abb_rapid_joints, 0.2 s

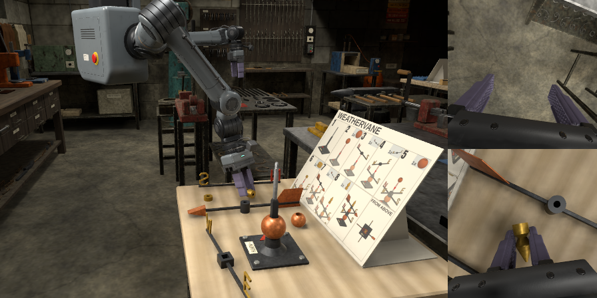R joints 63 122 -116 113 -30 -25 -22, 84 -684 32, 4 -39 -92, -100 -10 0, 25. L joints 85 -19 11 14 -57 -102 -131, 662 -28 295, 3 -7 -100, -42 -91 5, 94. Torso joints 482. Base. Camera -629 -1384 480, 63 71 -30, 75 -66 1
T_ROB_R: MoveAbsJ [62.8,122.1,-116.3,113.5,-30.3,-25.5,-22.1], vmax, fine, tool0;
T_ROB_R: g_MoveTo 25.5;
T_ROB_L: MoveAbsJ [85.3,-18.8,11.4,13.6,-57.2,-101.5,-130.8], vmax, fine, tool0;
T_ROB_L: g_MoveTo 94.0;
Set_torso [482.2];
Set_base [0.0,0.0,0.0];

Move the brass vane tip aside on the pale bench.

T_ROB_R: MoveAbsJ [64.5,120.9,-119.1,112.2,-28.8,-26.0,-23.0], vmax, fine, tool0;
T_ROB_R: g_MoveTo 0.4;
T_ROB_L: MoveAbsJ [85.1,-18.8,11.3,13.7,-57.1,-101.4,-130.9], vmax, fine, tool0;
Set_torso [483.7];
Set_base [-0.1,-0.1,0.0];
